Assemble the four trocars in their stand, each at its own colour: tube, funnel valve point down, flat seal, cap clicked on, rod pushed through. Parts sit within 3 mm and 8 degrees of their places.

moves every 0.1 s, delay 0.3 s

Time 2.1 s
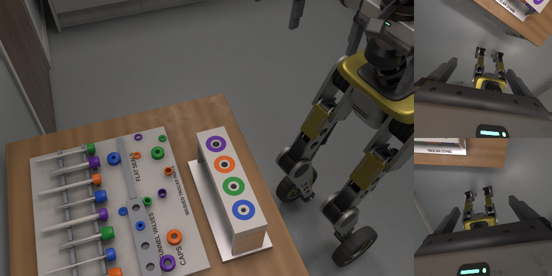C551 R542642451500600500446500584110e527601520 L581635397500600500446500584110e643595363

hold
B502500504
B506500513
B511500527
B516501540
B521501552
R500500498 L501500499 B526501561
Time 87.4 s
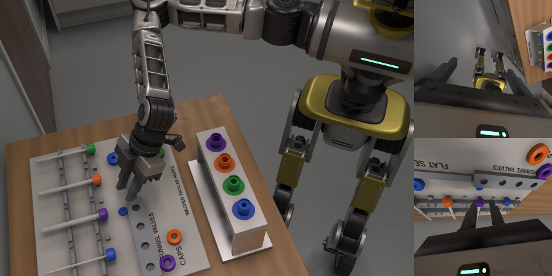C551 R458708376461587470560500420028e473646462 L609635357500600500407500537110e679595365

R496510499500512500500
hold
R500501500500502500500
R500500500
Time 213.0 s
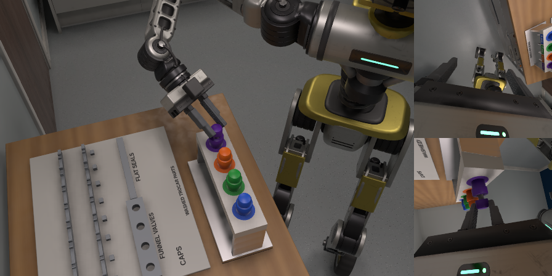C551 R511684402564553444567500575026e491639501 L609635357500600500407500537110e679595365

hold
R500500500
hold
hold
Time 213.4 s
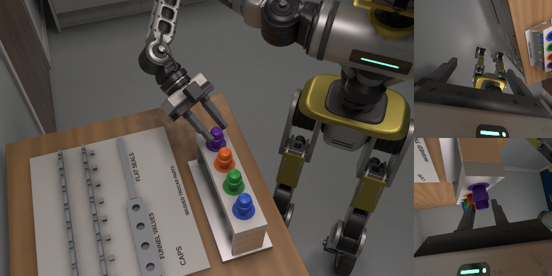C551 R511687402564553444566500575037e491639501 L609635357500600500407500537110e679595365

R500489499
R501476501e505502506
R507465509
R514461519500500500540
R522465530500500500540
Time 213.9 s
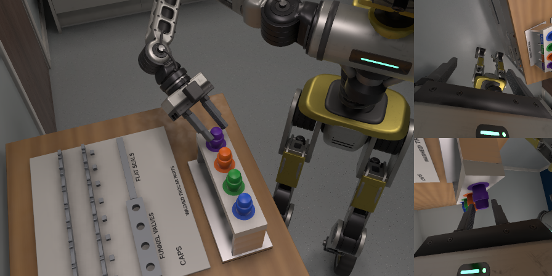C551 R511685402564553444567499575037e491639501 L609635357500600500407500537110e679595365

R527473535500500500540
R525481532500500500540
R518488524
R510494513
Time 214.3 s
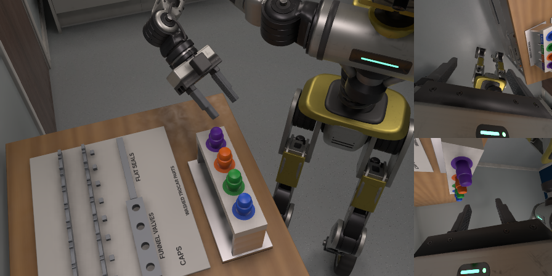C551 R516670409563553444567500574070e501638510 L609635357500600500407500537110e679595365

hold
hold
hold
hold
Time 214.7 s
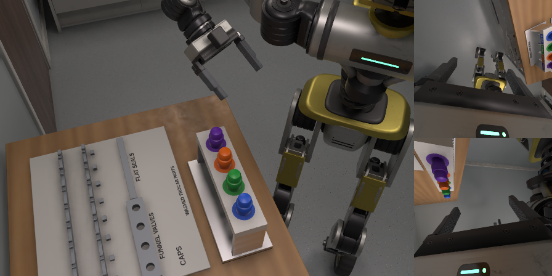C551 R524664420563554443567500574110e515638518 L609635357500600500407500537110e679595365

hold
hold
hold
hold
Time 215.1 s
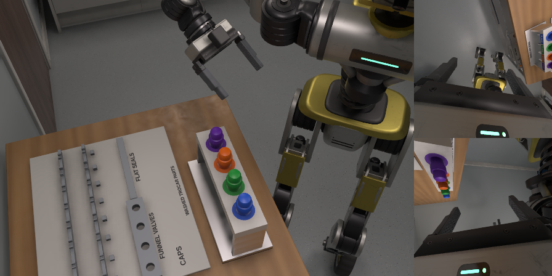C551 R525664420563553444567500574110e515638518 L609635357500600500407500537110e679595365

hold
hold
hold
hold
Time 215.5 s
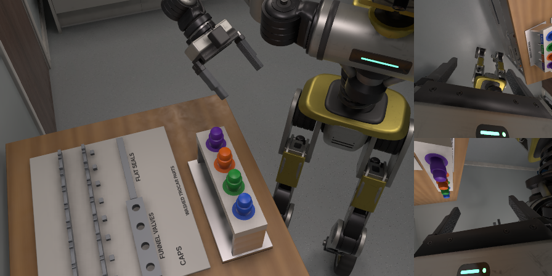C551 R524664420563553444567500574110e515638518 L609635357500600500407500537110e679595365

hold
hold
hold
hold
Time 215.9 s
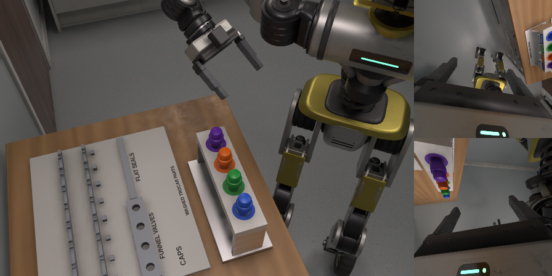C551 R524664420563553444567500574110e515638518 L609635357500600500407500537110e679595365

done
